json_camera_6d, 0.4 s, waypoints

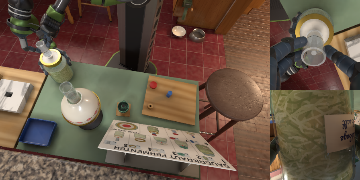R -387 -114 790, 47 88 0, 85 -46 25, 100, tips 0 -58 145, 12 59 147, -12 59 147. L -379 -177 641, -3 39 92, -60 73 -33, 24, tips 0 21 144, 12 -20 145, -12 -20 146. Base. Camera 1534, 6 -41 -91
{"right": {"position": [-0.387, -0.114, 0.790], "rotation": [-0.226, 0.116, 0.967, 0.852, -0.457, 0.254], "gripper": 0.100, "thumb": [0.000, -0.058, 0.145], "index": [0.012, 0.059, 0.147], "middle": [-0.012, 0.059, 0.147]}, "left": {"position": [-0.379, -0.177, 0.641], "rotation": [0.797, 0.565, -0.213, -0.603, 0.726, -0.332], "gripper": 0.024, "thumb": [0.000, 0.021, 0.144], "index": [0.012, -0.020, 0.145], "middle": [-0.012, -0.020, 0.146]}, "base": [0.000, 0.000, 0.000]}

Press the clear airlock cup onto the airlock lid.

{"right": {"position": [-0.388, -0.114, 0.790], "rotation": [-0.225, 0.117, 0.967, 0.852, -0.458, 0.254], "gripper": 0.085, "thumb": [0.000, -0.024, 0.144], "index": [0.012, 0.031, 0.147], "middle": [-0.012, 0.030, 0.147]}, "left": {"position": [-0.380, -0.176, 0.640], "rotation": [0.797, 0.565, -0.214, -0.603, 0.726, -0.331], "gripper": 0.008, "thumb": [0.000, -0.004, 0.133], "index": [0.012, -0.001, 0.138], "middle": [-0.012, 0.001, 0.138]}, "base": [0.000, 0.000, 0.000]}
